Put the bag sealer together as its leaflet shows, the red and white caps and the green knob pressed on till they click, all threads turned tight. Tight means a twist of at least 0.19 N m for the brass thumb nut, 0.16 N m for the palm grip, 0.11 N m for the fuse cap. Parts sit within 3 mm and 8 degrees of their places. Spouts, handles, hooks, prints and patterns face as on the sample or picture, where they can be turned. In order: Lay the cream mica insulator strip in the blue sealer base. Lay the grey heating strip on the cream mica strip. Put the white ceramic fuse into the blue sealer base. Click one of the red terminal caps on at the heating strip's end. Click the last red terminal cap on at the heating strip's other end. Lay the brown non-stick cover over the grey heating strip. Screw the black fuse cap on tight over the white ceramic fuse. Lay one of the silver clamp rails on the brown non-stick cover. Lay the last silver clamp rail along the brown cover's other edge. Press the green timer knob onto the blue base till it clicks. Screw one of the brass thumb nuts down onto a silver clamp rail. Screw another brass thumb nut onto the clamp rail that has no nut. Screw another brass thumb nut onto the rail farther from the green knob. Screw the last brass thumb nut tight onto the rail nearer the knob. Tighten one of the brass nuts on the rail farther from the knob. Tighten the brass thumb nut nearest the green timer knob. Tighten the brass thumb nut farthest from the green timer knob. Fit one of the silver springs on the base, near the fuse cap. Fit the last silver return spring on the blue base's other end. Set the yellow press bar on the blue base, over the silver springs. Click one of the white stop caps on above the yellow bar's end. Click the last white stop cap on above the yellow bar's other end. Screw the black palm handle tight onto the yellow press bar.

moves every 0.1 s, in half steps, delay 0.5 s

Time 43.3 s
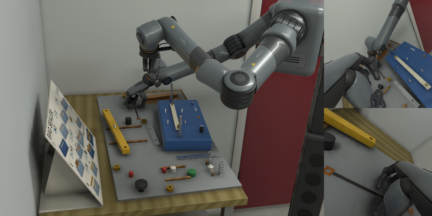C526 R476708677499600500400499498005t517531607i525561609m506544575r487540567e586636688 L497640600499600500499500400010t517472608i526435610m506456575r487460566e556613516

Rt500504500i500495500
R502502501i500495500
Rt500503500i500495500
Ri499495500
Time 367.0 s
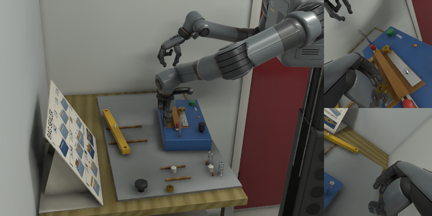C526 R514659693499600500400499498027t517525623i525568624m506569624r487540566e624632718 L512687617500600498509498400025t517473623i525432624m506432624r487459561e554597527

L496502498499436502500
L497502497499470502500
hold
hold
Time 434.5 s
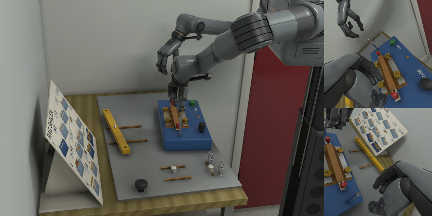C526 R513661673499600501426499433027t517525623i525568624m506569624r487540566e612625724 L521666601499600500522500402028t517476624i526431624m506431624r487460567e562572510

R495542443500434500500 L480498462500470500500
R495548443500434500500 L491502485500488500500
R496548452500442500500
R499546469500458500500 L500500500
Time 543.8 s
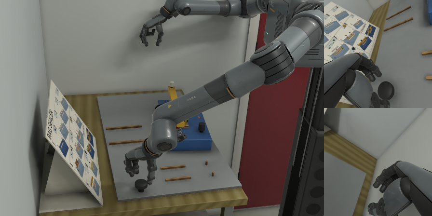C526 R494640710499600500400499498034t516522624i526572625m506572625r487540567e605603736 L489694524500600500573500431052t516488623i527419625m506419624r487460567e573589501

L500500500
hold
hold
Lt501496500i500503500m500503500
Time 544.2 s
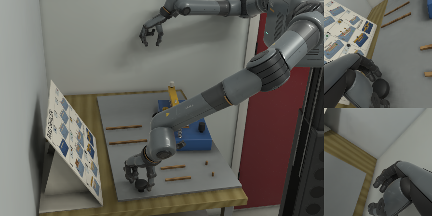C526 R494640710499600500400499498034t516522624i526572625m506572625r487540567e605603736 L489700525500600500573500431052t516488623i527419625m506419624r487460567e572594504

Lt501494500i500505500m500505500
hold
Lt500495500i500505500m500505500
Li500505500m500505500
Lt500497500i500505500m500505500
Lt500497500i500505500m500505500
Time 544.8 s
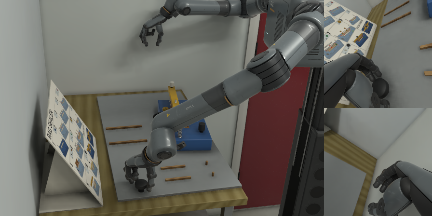C526 R494640710499600500400499498034t516522624i526572625m506572625r487540567e605603736 L489700525500600499573500431049t517486623i527420625m506420624r487460567e572595504

Lt500501500i500501500m500505500
Lt500498500i500502500m500501500
Lt501490499i500504499m500503499r500500498
Lt501482497i499508498m500505498r500500497
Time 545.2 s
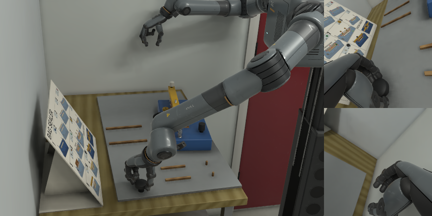C526 R494640710499600500400499498034t516522624i526572625m506572625r487540567e605603736 L489700525499600499573500431039t517481623i526426625m506426624r487460567e572595504

Lt501481496i499509498m500507497
Lt501481496i499511498m500509497r500500497
Lr500500497
hold
Lr500500497
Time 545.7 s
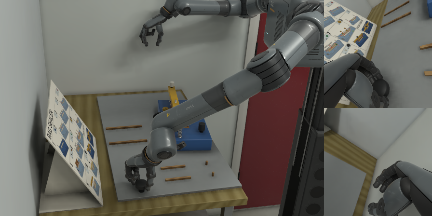C526 R494640710499600500400499498034t516522624i526572625m506572625r487540567e605603736 L489700525499600499573500431035t517481624i526429625m506429625r487460567e572595504

hold
hold
L500498500t503481496r500499497
L501484503500502500500
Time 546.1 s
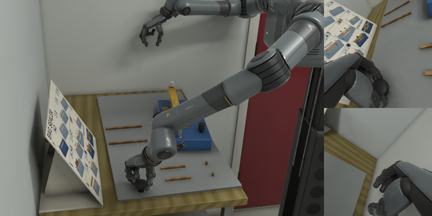C526 R494640710499600500400499498034t516522624i526572625m506572625r487540567e605603736 L489700525499600499573500431033t516479624i526430625m506430624r487460562e572595504

L503468508500504500500e500470491
L508452530500510500500e499454488
L515442553500516500500r500499499e501446487
L521444571500522500500e500452491
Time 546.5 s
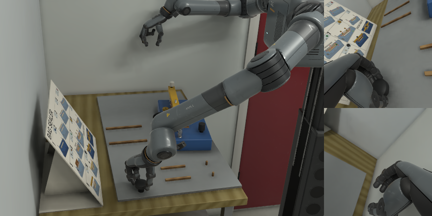C526 R494640710499600500400499498034t516522624i526572625m506572625r487540567e605603736 L489700525500600499573500431033t516479624i526430625m506430624r487459559e572595504

L524450583500524500500e497456497
L526458589501524498500e492462503
L525462590501524498500e488470508
L527466591501526498500e481472513
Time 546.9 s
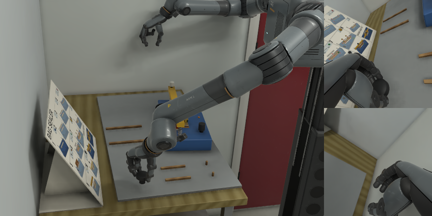C526 R494640710499600500400499498034t516522624i526572625m506572625r487540567e605603736 L490692529499600499569500427033t517479624i526430625m506430624r487459557e572589502

L527468591500526500500e479474517
L526470593500524500500
L528472594501524498500
L528474594501526498500
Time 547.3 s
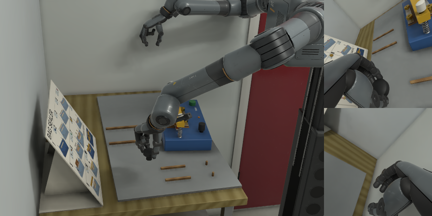C526 R494640710499600500400499498034t516522624i526572625m506572625r487540567e605603736 L495682547499600499555500416033t517479624i526430625m506430624r486458556e571578501

L528474594500526500500e471484531
L526476593500524500500e469486534
L526476593500524500500e467492538
L528478594502524501500e465494543
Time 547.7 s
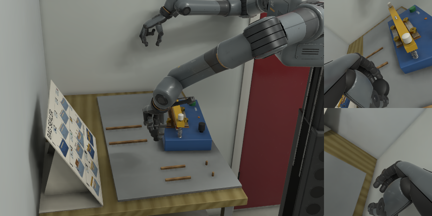C526 R494640710499600500400499498034t516522624i526572625m506572625r487540567e605603736 L501675568499600499537500407033t517479624i526430625m506430624r486458556e567573505

L527478596502524501500
L530482595500524500500
L527482596500526500500
L527484596501526498500e470508557
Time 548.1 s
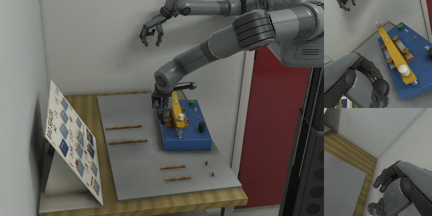C526 R494641710499600500400499498034t516522624i526572625m506572625r487540567e605603736 L508670589499600499519499402033t517479624i526430625m506430624r486458556e561570511

L527486591501524498500
L523490576502518501500
L516496556502512501500
L509498528500508500500
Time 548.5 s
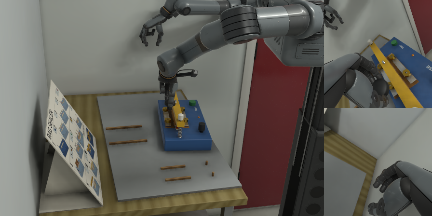C526 R494640710499600500400499498034t516522624i526572625m506572625r487540567e605603736 L514665610499600499500499400033t517479624i526430625m506430624r486458556e553569521

hold
hold
hold
hold
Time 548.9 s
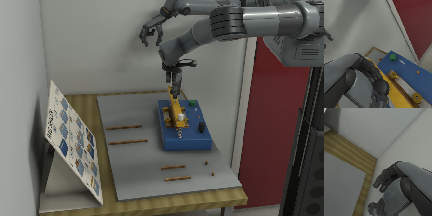C526 R494641710499600500400499498034t516522624i526572625m506572625r487540567e605603736 L519663628499600500484500401033t517479624i526430625m506430624r486458556e547572534

hold
L500508500
L500516500
L500518500
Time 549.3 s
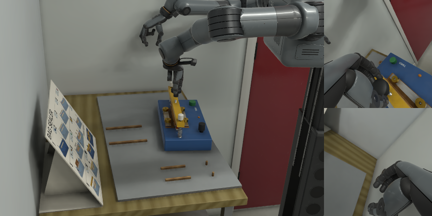C526 R494640710499600500400499498034t516522624i526572625m506572625r487540567e605603736 L520663630499600500481499402033t517479624i526430625m506430624r486458556e546573536

L498514499
L500510500
L502508501
L502508501e498496505
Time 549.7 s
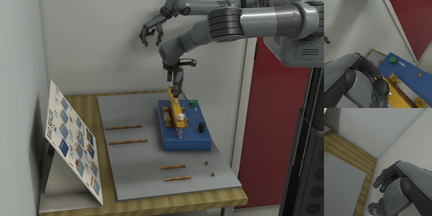C526 R494640710499600500400499498034t516522624i526572625m506572625r487540567e605603736 L520664631499600500481499402033t517479624i526430625m506430624r486458556e546574537

L503512499
hold
hold
hold
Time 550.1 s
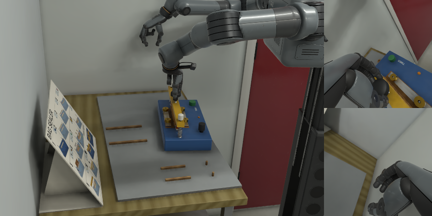C526 R494640710499600500400499498034t516522624i526572625m506572625r487540567e605603736 L520667631499600500482500402033t517479624i526430625m506430624r486458556e546575537

hold
L500502500500504500500
L500504500500514500500
L500504500499548502500t501481496m500508498e502560510
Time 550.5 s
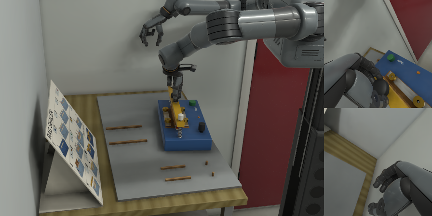C526 R494641710499600500400499498034t516522624i526572625m506572625r487540567e605603736 L520668631499600500482499402033t517479624i526430625m506430624r486458556e546575538

L498504499499584502500
L499506497501602498500
L500506500499608497500e492534595
L500504500498608499500
L498504499500608500500e499508609
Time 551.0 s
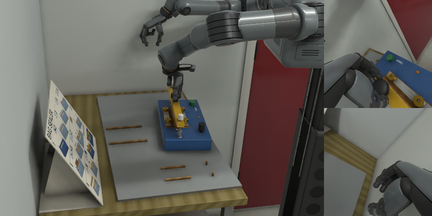C526 R494640710499600500400499498034t516522624i526572625m506572625r487540567e605603736 L520668631499600500477500403033t517479624i526430625m506430624r486458556e546577538

L498504499500608500500
L500504500497610501500e511492602
L500504500497610501500
L498504499497606501500e514490561
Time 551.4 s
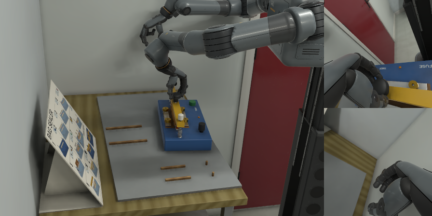C526 R494640710499600500400499498034t516522624i526572625m506572625r487540567e605603736 L520668630498600500419499441033t517479624i526430625m506430625r486458556e545589551

L498504499499590502500
L498504499500568500500
L500504500498538499500
L498504499497514501500
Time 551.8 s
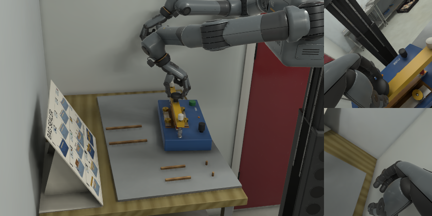C526 R494640710499600500400499498034t516522624i526572625m506572625r487540567e605603736 L520669630499600502402499519033t517479624i526430625m506430625r486458556e546590573

hold
L500504500
hold
hold
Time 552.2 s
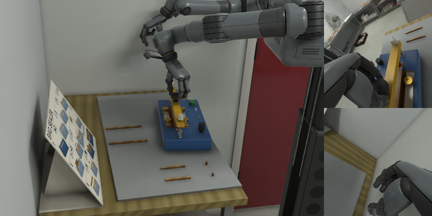C526 R494640710499600500400499498034t516522624i526572625m506572625r487540567e605603736 L520669630500600502434498575033t517479624i526430625m506430625r486458556e548588581

Le502520490
Lt500485497i499508498m500507498e503530488
L497502501t500494499i500503499m500503499
L497502501500498500500t500501500i500499500m500499500
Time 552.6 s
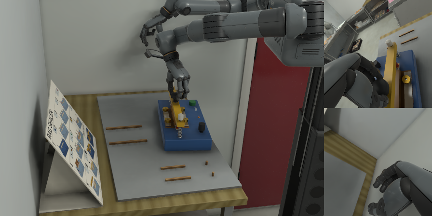C526 R494640710499600500400499498034t516522624i526572625m506572625r487540567e605603736 L520669630499600501439499579033t517479624i526430625m506430625r486458556e548587582

L499502502500496500500i500499500m500499500
L499500502502490501500t500502500i500499500m500499500e498494499
L498500499502454501500t500503500i500498500m500498500
L498502499500414500500t500505500i501494500m500495500r500500501
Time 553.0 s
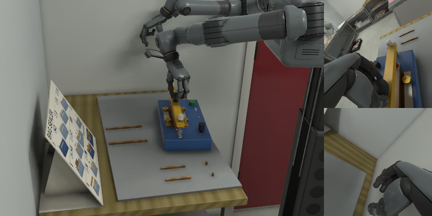C526 R494640710499600500400499498034t516522624i526572625m506572625r487540567e605603736 L520669630499600501439499579034t517479624i526429625m506429625r486458556e548591581

L499502497500396500500t500504500m500495500r500501505e492510459
L501500498500394500500t500501500r500502506
L501498498503392499500i500500499m500499500r500502507
L501498498503392499500i500501500r500501505
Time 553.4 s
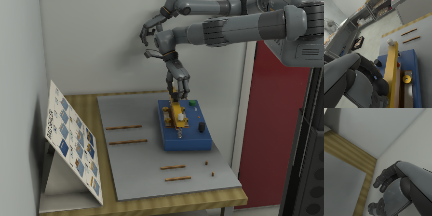C526 R494640710499600500400499498034t516522624i526572625m506572625r487540567e605603736 L520668631499600501432498574038t517481624i526427625m506427625r486458556e548591581

L502498496502392501500i500501500r500500504
L501500498502392501500e507502387
L501500498502392501500
L503500499502394501500
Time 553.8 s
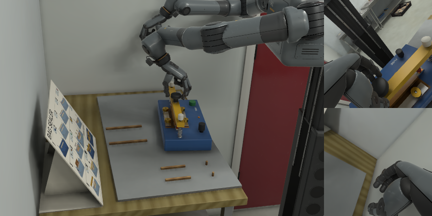C526 R494641710499600500400499498034t516522624i526572625m506572625r487540567e605603736 L520669631498600500400498494046t517484624i526422625m506422625r487460562e546594567

L504500500502406501500
L504498502502422501500
L502498501502430501500e508468462
L502500501502432501500
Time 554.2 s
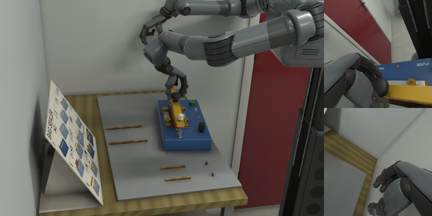C526 R494641710499600500400499498034t516522624i526572625m506572625r487540567e605603736 L519669630498600499437498422045t517484624i526422625m506422625r487460566e547595543

L504500502502432501500
L506502501502430501500
L504500500502418501500
L500500500500400500500
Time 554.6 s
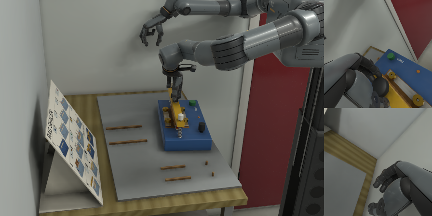C526 R494640710499600500400499498034t516522624i526572625m506572625r487540567e605603736 L519669630499600498489498401045t517484624i526423625m506422625r487460566e550592532

L499500502499392502500
L499500502501390503500e523582552
L498500504501390503500
L499500502499390502500e510560590
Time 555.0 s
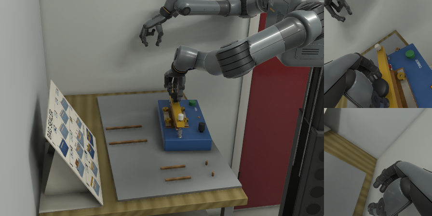C526 R494641710499600500400499498034t516522624i526572625m506572625r487540567e605603736 L520669630500600499541499409045t517484624i526423625m506422625r487460566e554595525

L500500500498390499500
L502500501498396499500
L504500500497430501500
L504500500496468498500
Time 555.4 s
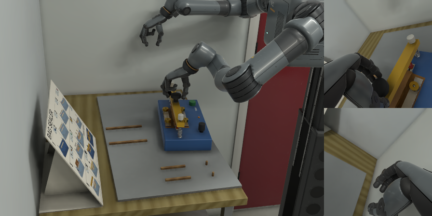C526 R494640710499600500400499498034t516522624i526572625m506572625r487540567e605603736 L520669630500600501595500467045t517484624i526423625m506422625r487460566e562615530

L501502498498490499500
hold
hold
hold
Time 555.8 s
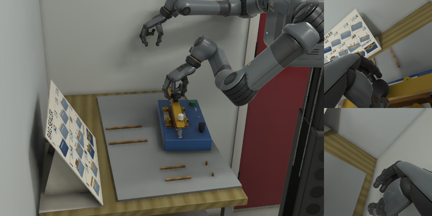C526 R494641710499600500400499498034t516522624i526572625m506572625r487540567e605603736 L520668630500600501589500546045t517484624i526423625m506422625r487460566e566628554

L500498500498502499500t500498500i500502500m500503500
Lt500495500i500505500m500506500e493492497
L500500500500504500500
L500500500500514500500t500495500i500505500m500504500
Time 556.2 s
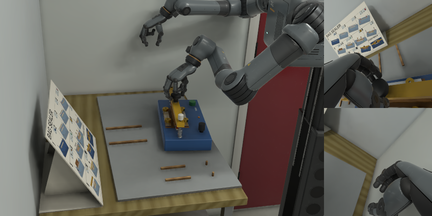C526 R494640710499600500400499498034t516522624i526572625m506572625r487540567e605603736 L520669630500600501587500550045t517484624i526423625m506422625r487460566e566629555

L500500500501550498500i500501499m500502499
L501500498501586498500t501490498i500504499m500504498r500500498
L502500496500604500500t501483496i500507498m500508497r500500497e484452400
L501500498500608500500t501483496
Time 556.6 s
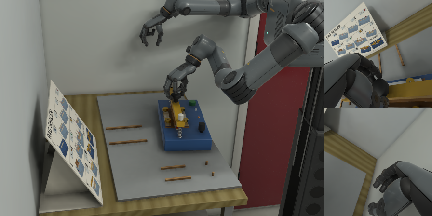C526 R494640710499600500400499498034t516522624i526572625m506572625r487540567e605603736 L520669630500600500587500549039t517481624i526426625m506426625r487460566e566628555

L501500498501608498500t501482496i499509499m500510498r500500497e487436417
L501500498501608498500r500500497
L500500500501608498500t500484496e475414453
L501502498501606498500t500485497i499508499m500508498r500500497
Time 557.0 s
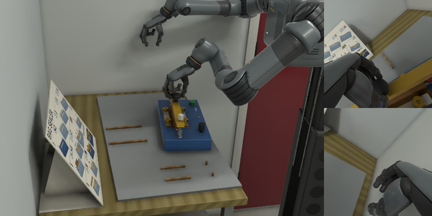C526 R494640710499600500400499498034t516522624i526572625m506572625r487540567e605603736 L520669630501600500600499505035t517479624i526428624m506428624r487459565e564624545

L499500497501590498500t500488498i500506499m500506498
L499500497501576498500t500490498i500504499m500505498r500499497
L496502498501568498500t500494499i500503499m500504499
L496500498499566497500t500495499i500502499m500503499
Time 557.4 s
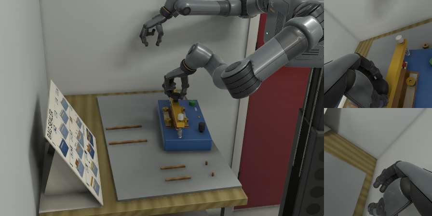C526 R494640710499600500400499498034t516522624i526572625m506572625r487540567e605603736 L520669630500600498572499431033t517478623i526428625m506428625r487459562e560611527

L498500499498568499500t499494499i500503500m500504499r500499499e486506535
L498500499500570500500t499490498i500505499m500505498e496544533
L498500499501582498500t499487497i500507499m500507498
L498500499499598497500
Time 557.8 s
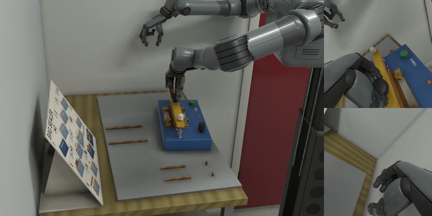C526 R494640710499600500400499498034t516522624i526572625m506572625r487540567e605603736 L520669630499600499515499401034t517479624i526428625m506428624r487459558e552591527

L499500502499606497500
L499500502499608497500r500499499e484504612
L499500502498610499500
L499500502498610499500e500484616
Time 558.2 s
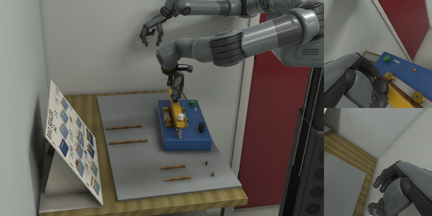C526 R494640710499600500400499498034t516522624i526572625m506572625r487540567e605603736 L520669630498600499463499407034t517479623i526428624m506428624r487458557e549590534

L499500502500608500500
L499500502500608500500
L501500503497582501500e512492560
L501498503497544501500
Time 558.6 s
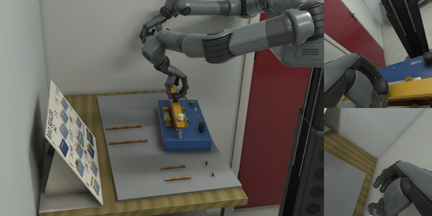C526 R494641710499600500400499498034t516522624i526572625m506572625r487540567e605603736 L520669630499600501408499461034t517478623i526428624m506428624r486457557e546594553

L500500500498518499500
hold
hold
hold
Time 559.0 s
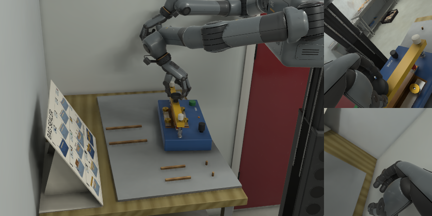C526 R494640710499600500400499498034t516522624i526572625m506572625r487540567e605603736 L520669630499600501410499543034t516478623i526428624m506428624r486457556e548592577

L502498501499496502500t501492499i500504499m500505499
L502498501501486503500t500498500i500501500m500501500
L501500498502450501500t500501500i500499500m500499500
L501500498502412501500t500501500i500499500m500499500e487506441
